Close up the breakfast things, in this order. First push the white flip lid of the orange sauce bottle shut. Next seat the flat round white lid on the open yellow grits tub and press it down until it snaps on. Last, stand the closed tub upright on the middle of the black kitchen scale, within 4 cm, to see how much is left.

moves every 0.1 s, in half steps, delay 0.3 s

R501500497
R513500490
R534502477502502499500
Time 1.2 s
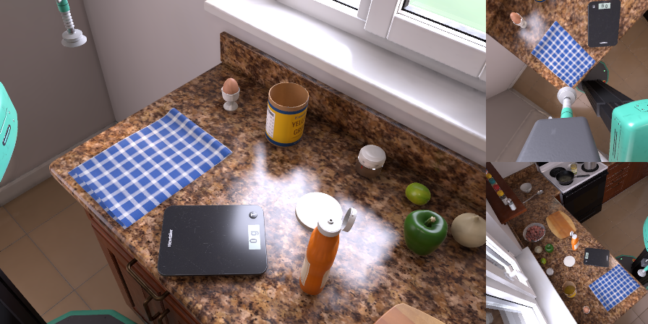C548 R426602421500600500503500400040e401495355

R559506460504504498500
R580508447504506498500
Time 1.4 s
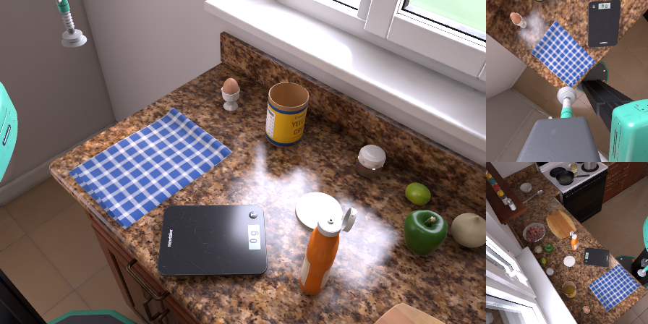C548 R426602421500600500503500400040e401495355

R593510442503506497500
R597510440504506494500
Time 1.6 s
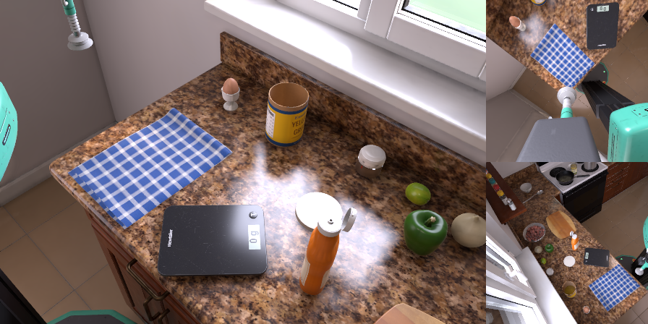C548 R430602418501600501502501400040e401495354

R597510440504504494500
R594510439502504495500
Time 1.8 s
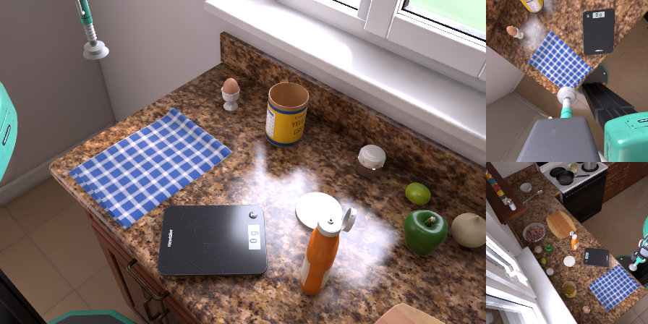C548 R440603412501600503500503400040e403494352

R596510439501504493500
R597510440501504491500
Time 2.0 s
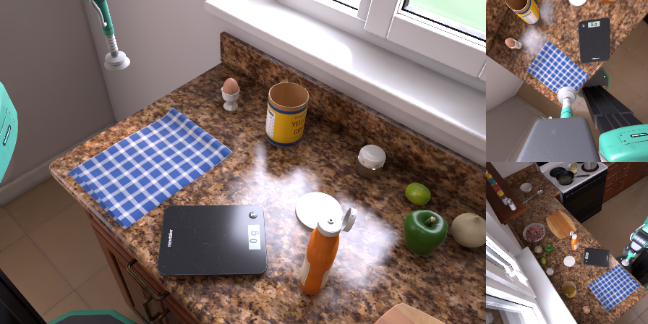C548 R450605405503600505498505400040e405494350

R597510440
R594512439500500494500
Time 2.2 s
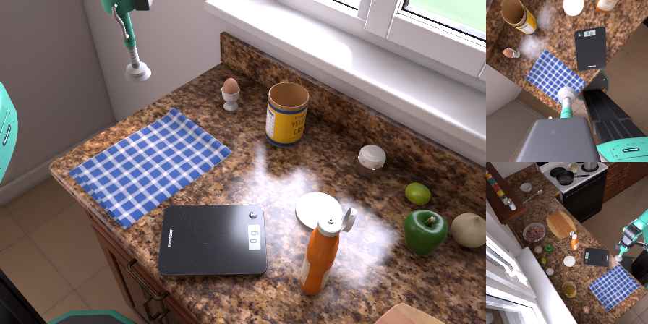C548 R463606397505600506496506400040e409495349

R597512440499500492500
R595510441498498490500
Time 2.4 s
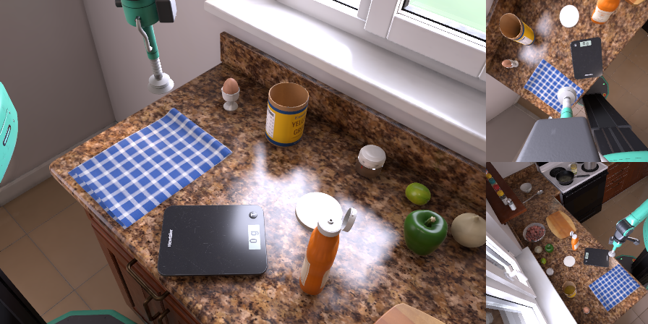C548 R471607393506600506495506400040e411496349

R594510439499496492500
R594510439499496492500
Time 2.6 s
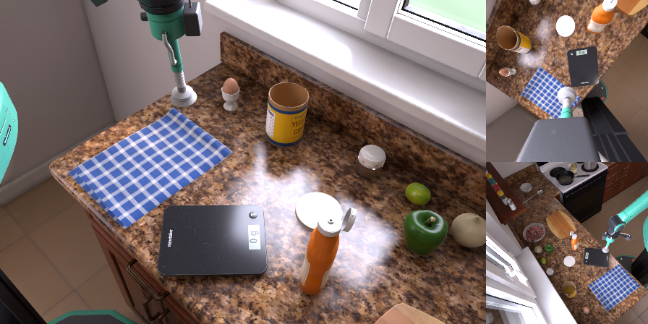C548 R481608386508599506495507400040e416497348

R594510439496494491500
R594510439496492491500
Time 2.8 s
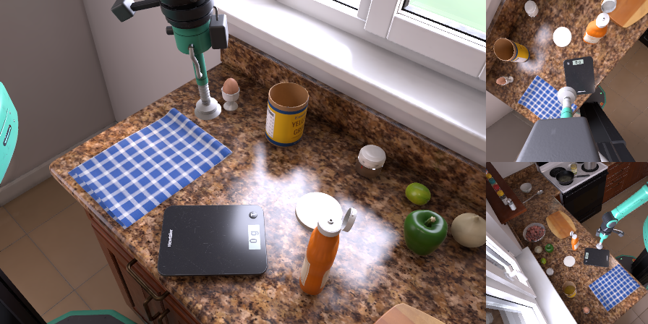C548 R491609380511599506497506400040e421499348

R594510439497492493500
R594510439497490493500
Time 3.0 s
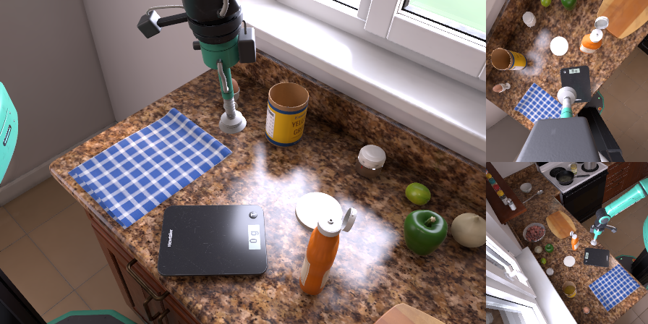C548 R504611372513599505499505400040e430503346

R595510441496488491500
R593510442496488491500
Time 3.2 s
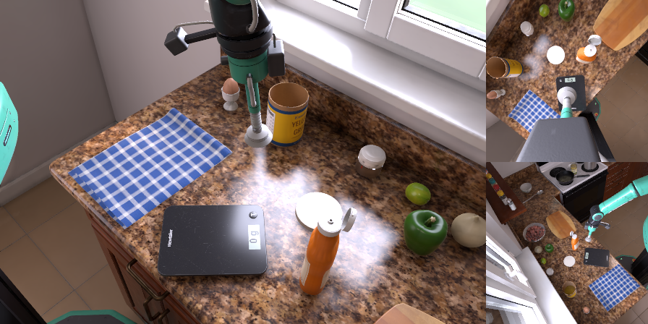C548 R512612367515599505502504400040e433504346

R590510441494488492500
R588508442494488492500
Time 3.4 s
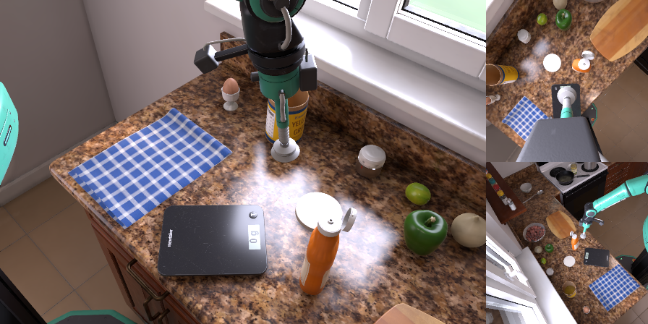C548 R522613360517598504506503400040e440508344

R573506450495488493500
R553504465495490493500
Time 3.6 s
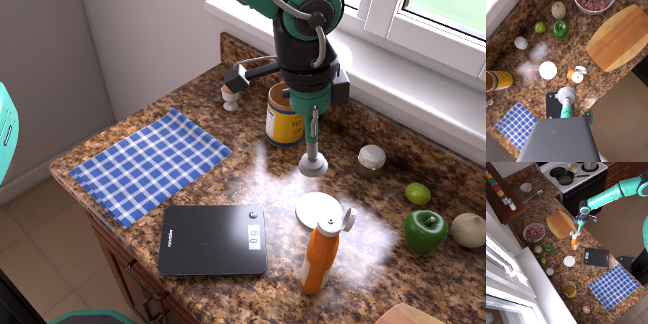C548 R535615352519598503512501401040e449516341

R530502479
R512500488
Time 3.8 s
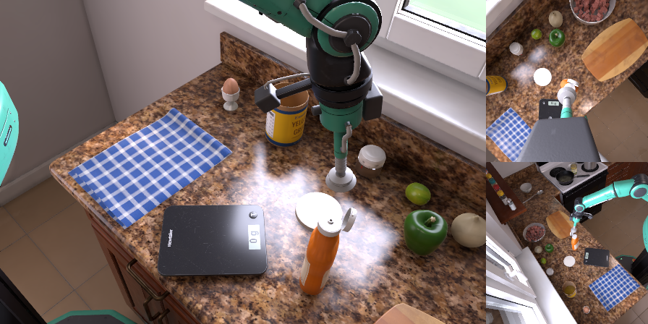C548 R542615348521598502515499401040e452519340

hold
hold
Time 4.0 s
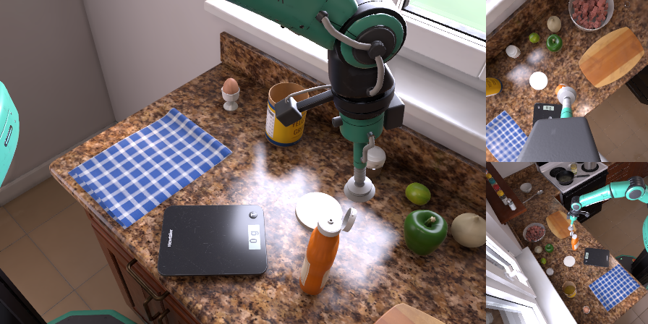C548 R547616345522597501519497402040e456523338

hold
hold
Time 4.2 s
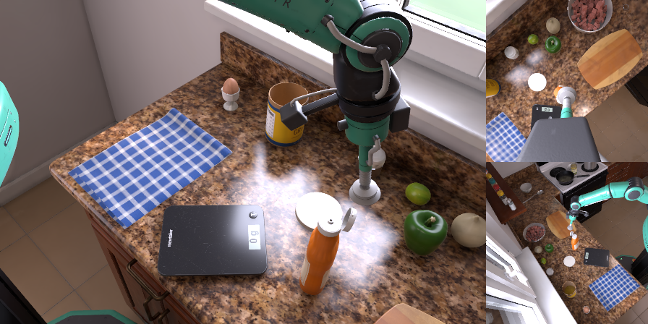C548 R548616344523597501519497402040e457525338

hold
R496496495
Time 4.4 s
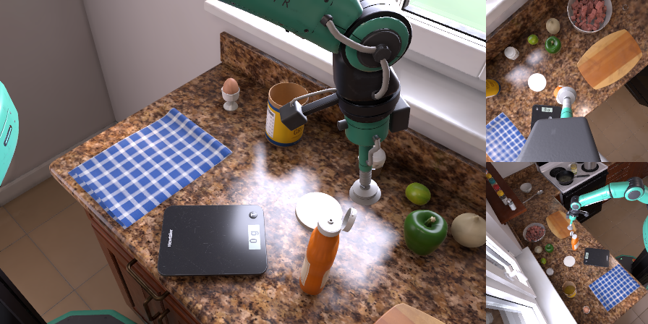C548 R548616344523597501518497402040e457525338

hold
hold
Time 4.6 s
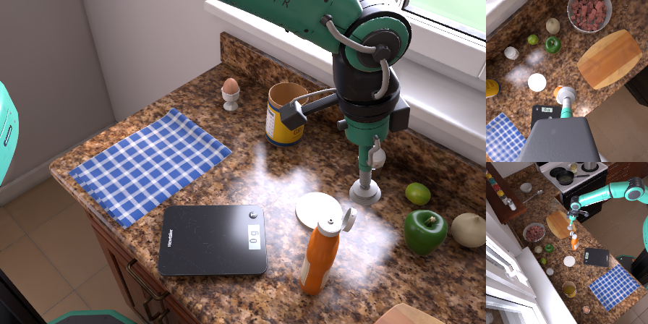C548 R548616344523597501518497402040e457525338

hold
R501502497
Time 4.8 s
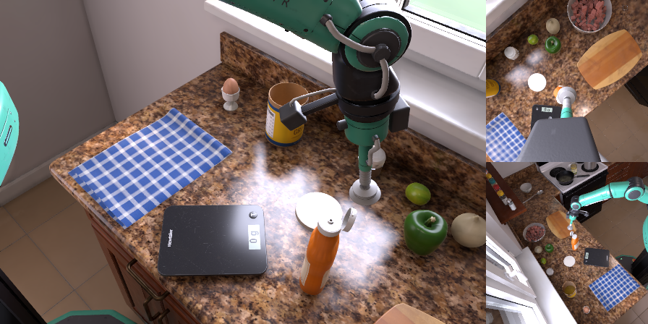C548 R548616344523597501518497402040e457524338

R516512491501500497500
R532526482501502497500
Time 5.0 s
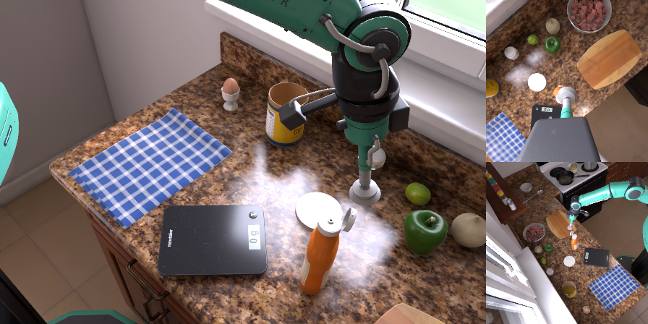C548 R548616344523597501518497402040e456524338

R537542480501504497500
R530556483
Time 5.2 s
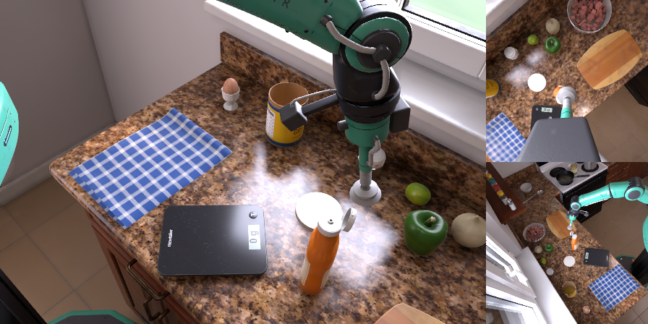C548 R549617343524597501519497402040e458526338

R510552492499502503500
R487540501500500504500
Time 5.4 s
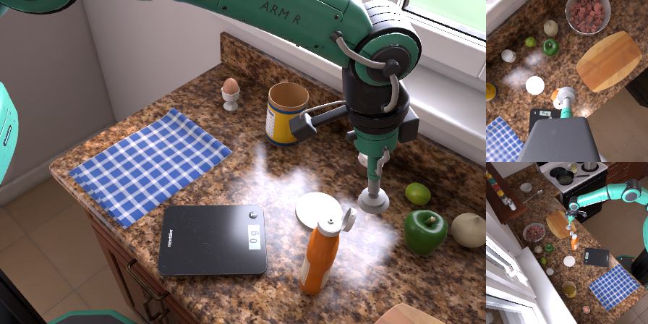C548 R553620342524597501518497402040e459528337

R469520509500498506500
R457504511499496509500
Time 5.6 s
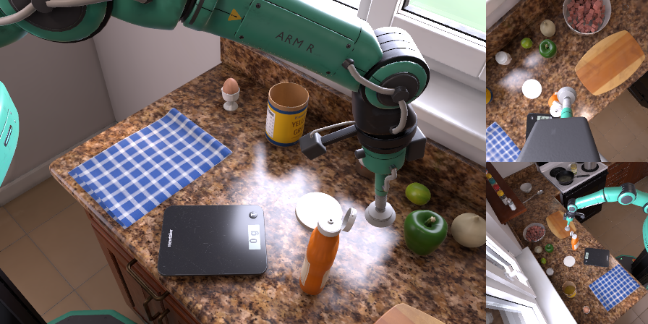C548 R556627340524597501517497401040e463534337

R455500512499496509500
R455504512499496509500
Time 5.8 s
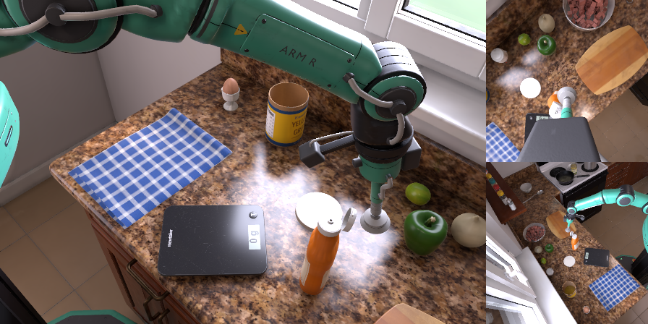C548 R553631341520598501517498402040e464536337

R456510514499496509500
R460514512499498509500
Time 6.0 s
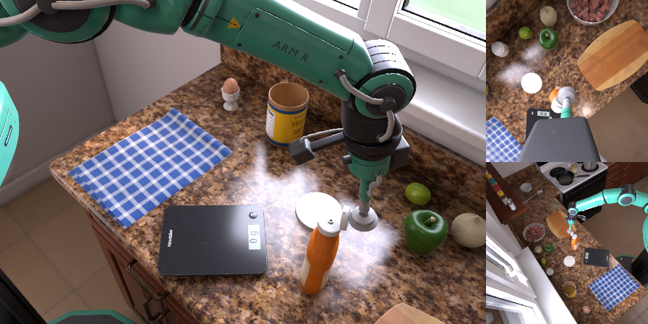C548 R549630343518598501519498402040e463535337

R469520509499498507500
R480524504500498504500
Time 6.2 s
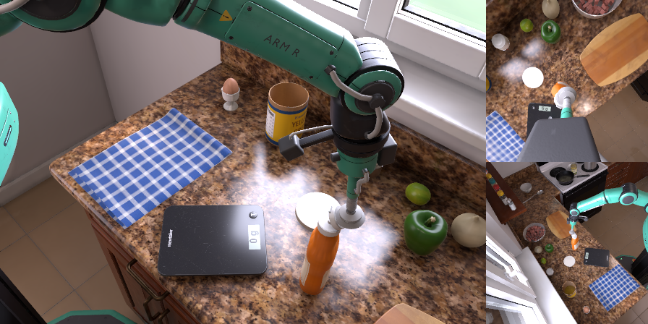C548 R545631344515599501520498402040e462533338

R490524502
R496522500501500502500
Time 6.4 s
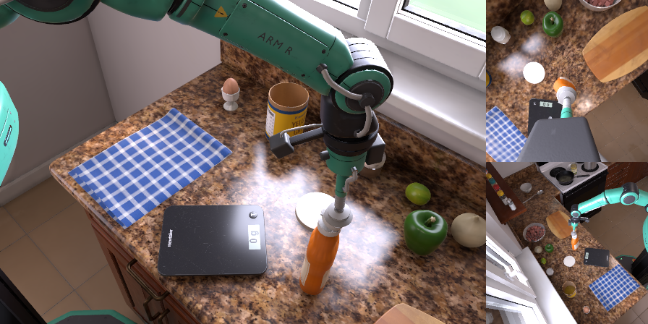C548 R541633346512599501521498402040e461532339

R497514499
hold
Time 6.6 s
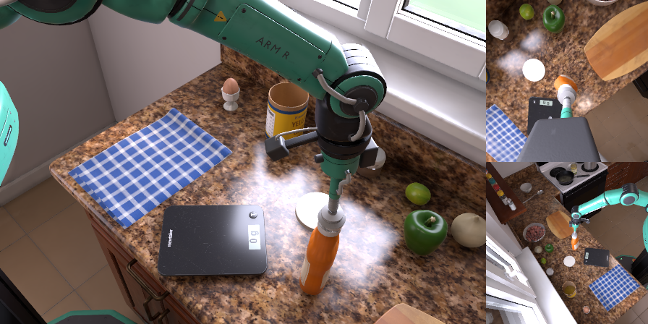C548 R539637347511599501521498402040e461533340

hold
hold
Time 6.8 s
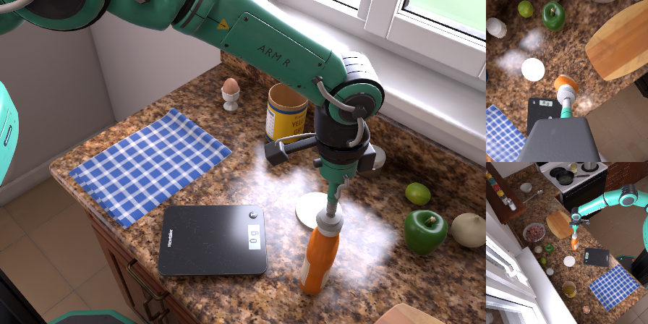C548 R539638347510599501521499402040e462534340

R495484498
R495470498499498498500
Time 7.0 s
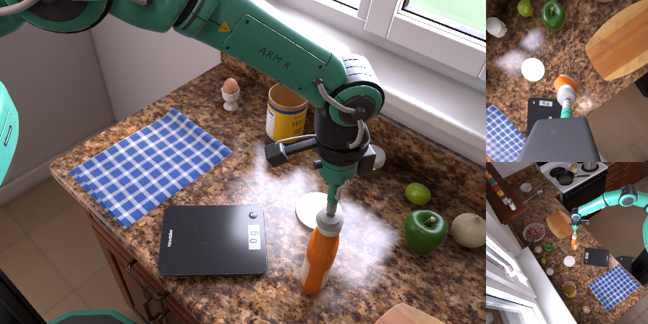C548 R539639347510599501521499402040e462534340

R495470498501490491500
R494480500499482483500
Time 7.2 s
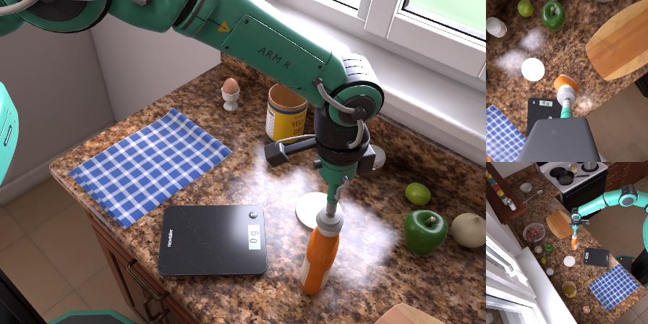C548 R539639347510599501521499402040e462534340

R493486505499476477500
R494488511498474475500
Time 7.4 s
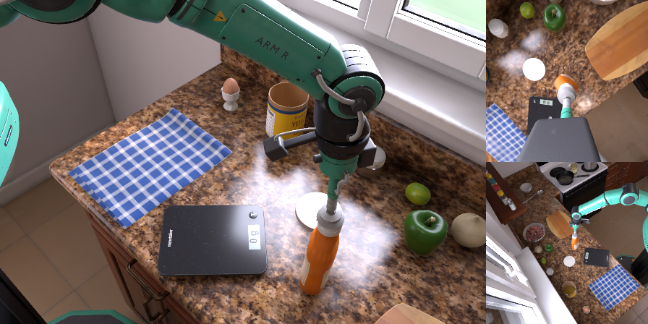C548 R539635347513599501524498403040e460530340

R492492516496472476500
R491494519494472476500
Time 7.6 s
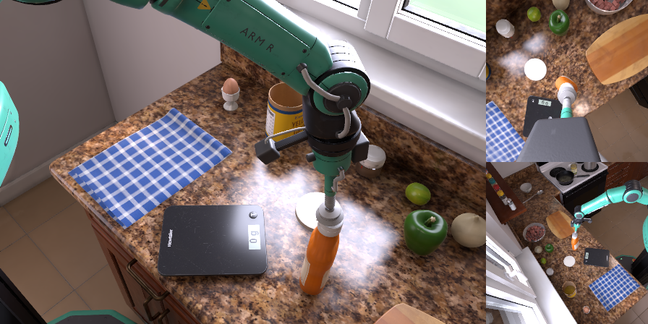C548 R539633347519598502530496405040e458528340

R490498522494472476500
R490500524494472476500
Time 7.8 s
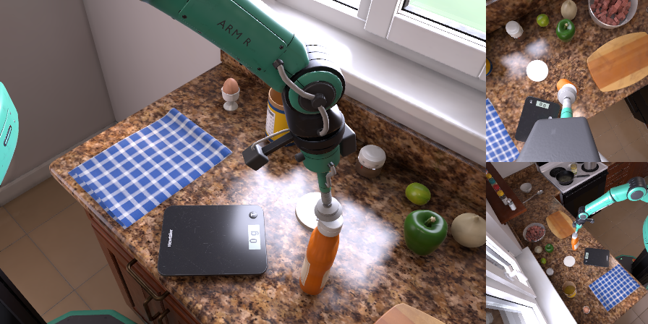C548 R538633349528596503539492408040e454523340

R490504528494472476500
R489506531494472474500
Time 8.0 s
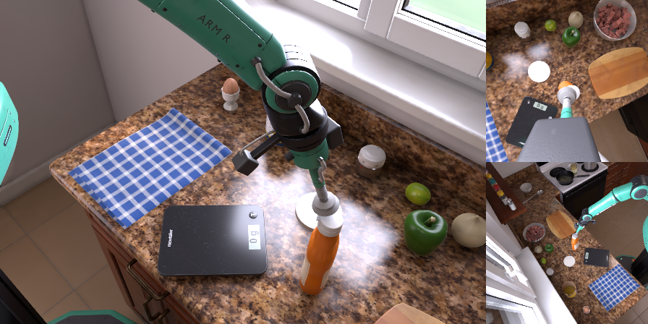C548 R537632352538593504549484415040e450519341

R488510533494472474500
R487512536492472475500
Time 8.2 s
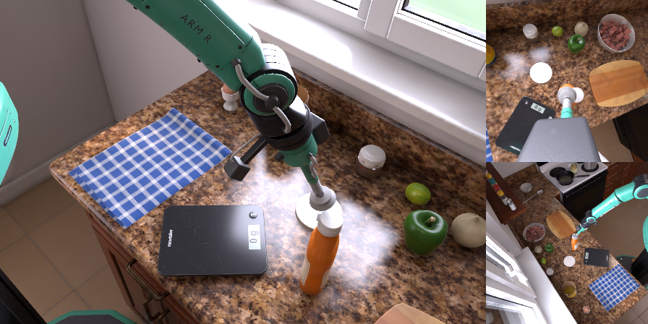C548 R536633355545589506556477421040e448518342

R486514538492472475500
R486514540492472475500
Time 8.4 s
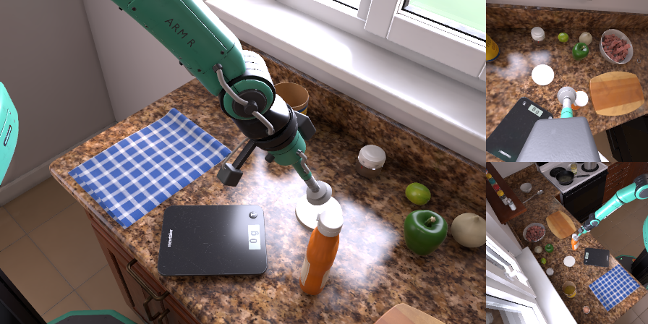C548 R535634358551586508561471426040e447517343

R485516543492472475500
R486518545492472475500
